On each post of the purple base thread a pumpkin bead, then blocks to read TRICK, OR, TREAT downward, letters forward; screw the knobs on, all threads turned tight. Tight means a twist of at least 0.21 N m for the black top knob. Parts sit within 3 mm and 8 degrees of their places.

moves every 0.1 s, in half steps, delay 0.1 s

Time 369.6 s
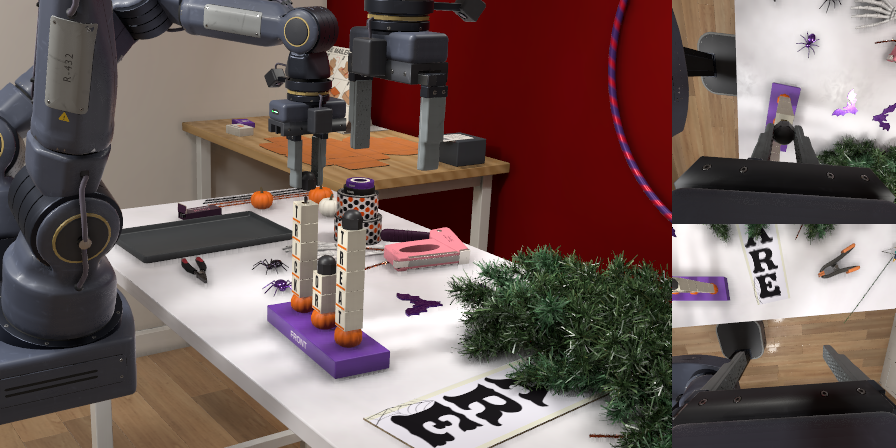C516 R518551490500600500555500416110e439496493 L491585597500600500583500556027e422520633

hold
L496498500
hold
L496502500
L498512500
L498520500
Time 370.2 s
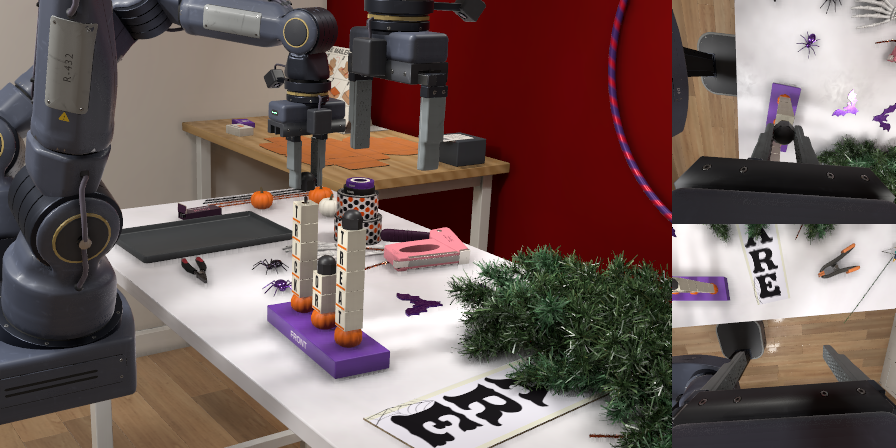C516 R518551490500600500555500416110e439496493 L491586597500600500583500556027e422520633

L498522500
L496514500
L496506500500498498500
hold
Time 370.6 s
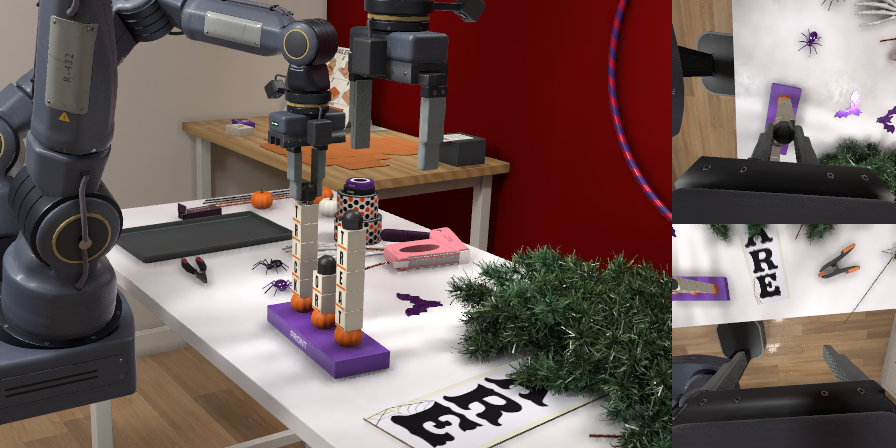C516 R518551490500600500555500416110e439496493 L491590597500600500583500556027e423521633

hold
L498502500
L498506500500506500500
L496506500500528500500
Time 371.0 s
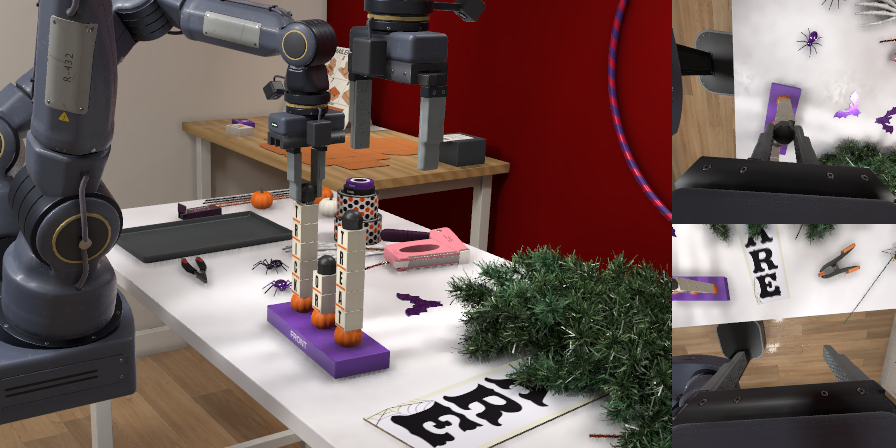C516 R518551490500600500555500416110e439496493 L491590597500600500582500557027e422520634

L498504500500556500500e507516514
L498504500500588500500
L496504500500608500500
L496504500500618500500e511526519
